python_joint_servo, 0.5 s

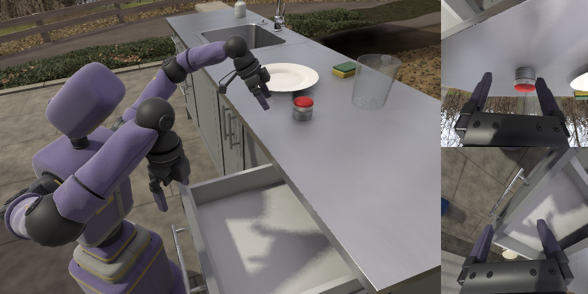R joints 132 15 -76 77 -65 115 -109, 370 -18 985, 0 0 -100, 0 100 0, 68. L joints 3 120 26 77 110 -81 15, 415 407 989, 47 13 -88, -26 96 0, 68. Torso joints 163. Camera 666 -323 1398, -40 69 -60, 89 45 -7
right.servo_j([2.298, 0.255, -1.328, 1.342, -1.140, 2.009, -1.897])
right.gripper.move(0.068)
left.servo_j([0.048, 2.103, 0.448, 1.337, 1.914, -1.405, 0.270])
left.gripper.move(0.068)
torso.move(0.163)

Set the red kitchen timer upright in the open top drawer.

right.servo_j([2.298, 0.256, -1.328, 1.343, -1.139, 2.009, -1.896])
left.servo_j([-0.022, 2.101, 0.448, 1.260, 1.810, -1.190, 0.325])
